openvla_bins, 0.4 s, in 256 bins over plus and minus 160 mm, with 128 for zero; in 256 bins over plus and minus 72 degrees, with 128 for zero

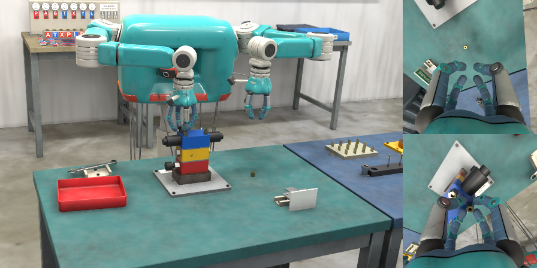R -61 -21 1614, -6 94 34, -35 -34 88, 22, tips 0 -18 123, 18 0 123, 0 17 124, -18 0 123. L 176 -62 1681, -5 94 34, -65 -29 70, 22, tips 0 18 123, 18 0 123, 0 -18 123, -18 0 123. Base. Camera 707, 5 -94 -34

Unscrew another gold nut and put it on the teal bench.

128 128 128 123 214 159 44 128 128 128 128 128 128 128 128 128 128 128 128 128 128 128 128 128 128 45 128 128 128 128 128 128 128 128 128 128 128 128 128 128 128
